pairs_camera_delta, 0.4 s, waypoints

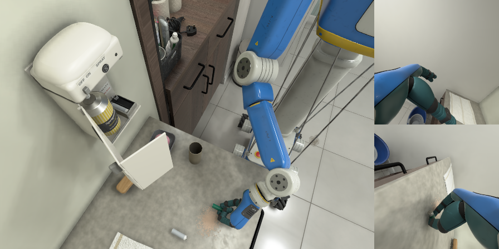R 109 268 678, -51 16 85, -46 78 -42, 1, tips 15 34 124, 16 57 125, 6 44 70. L 419 63 141, -84 29 45, -10 -92 38, 96, tips 15 12 123, 21 -106 124, 4 -106 125. Base. Camera 740, -1 -47 -88

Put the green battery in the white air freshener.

R: position x=+0 y=-7 z=-7 rotation rx=+0.4 ry=+0.2 rz=-0.1 grip=-1 thumb thumb_x=+2 thumb_y=+14 thumb_z=-5 index index_x=+3 index_y=-15 index_z=-6 middle middle_x=+0 middle_y=+0 middle_z=-4 | L: position x=+0 y=+0 z=+0
